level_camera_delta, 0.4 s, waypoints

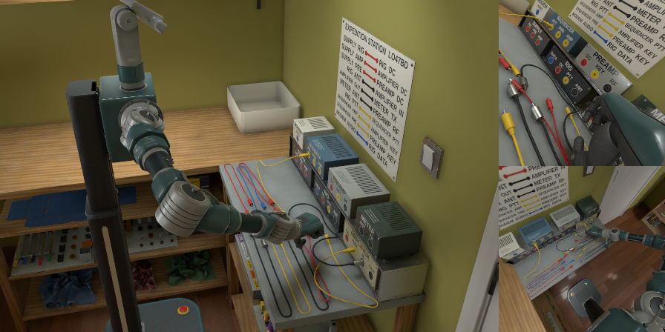R 169 959 1182, 27 93 24, 63 -36 69, 14, tips 18 26 107, 17 67 108, 6 44 74, -10 41 66, -22 39 59. Base. Camera 1031, -1 51 86, 100 1 0

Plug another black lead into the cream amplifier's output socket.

R477516545517543537500t500500500i500501500m500500500r500500500l500500500 B500500500
